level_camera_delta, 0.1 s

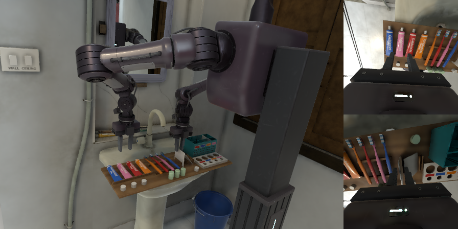R 97 531 1069, 0 100 0, 85 0 53, 19. L -153 481 922, 0 100 0, 81 0 58, 36. Base. Camera 623, 4 31 95, 99 -11 0

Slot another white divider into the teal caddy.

R500500500500500500482 L500500500500500500500 B500500500
